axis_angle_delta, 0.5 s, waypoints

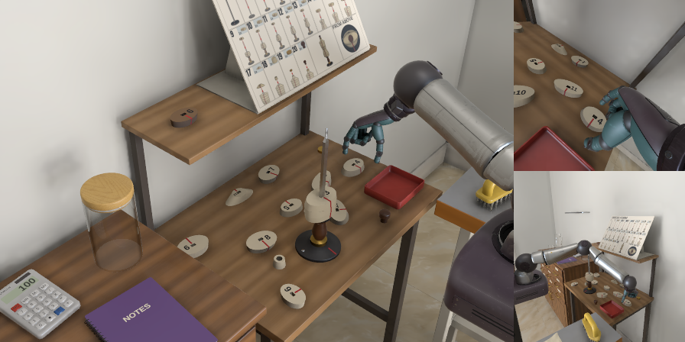R 607 -278 55, -8 30 -95, 97 26 0, 51, tips 15 2 125, 14 92 125, 7 44 74, -10 40 66, -21 39 60. Base. Camera -146 976 1070, 54 -59 -60, -74 -67 0

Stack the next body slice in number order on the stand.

position: 1.0 0.4 -0.9; rotation: -0.57 -0.82 -0.08 0.2; gripper: 4.5; thumb: 0.0 0.4 0.0; index: 0.1 -0.4 0.0; middle: 0.0 0.0 0.0; ring: 0.0 0.0 0.0; little: 0.0 0.0 0.0
base: 0.0 0.0 0.0
